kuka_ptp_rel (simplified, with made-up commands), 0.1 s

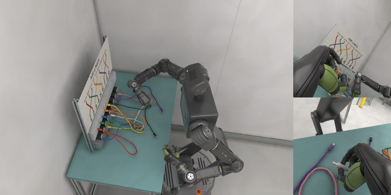R joints 43 61 -55 100 104 -101 -78, 298 -308 62, -27 -22 -94, -51 86 -6, 2, tips 19 34 107, 18 55 110, 7 45 63, -10 43 55, -22 42 51. L joints -48 14 29 134 143 -62 -30, 209 180 249, 8 -99 9, -87 -11 -49, 17, tips 17 -25 106, 17 -69 108, 6 -44 75, -10 -40 66, -21 -39 59. Torso joints 454. Base. Camera 389 1038 1746, -3 -64 -77, -100 7 -2

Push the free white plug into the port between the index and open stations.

R: PTP_REL {A1 0.37, A2 1.25, A3 0.57, A4 2.32, A5 -1.00, A6 1.53, A7 4.78}
R: GRIP(0.0)
L: GRIP(17.0)
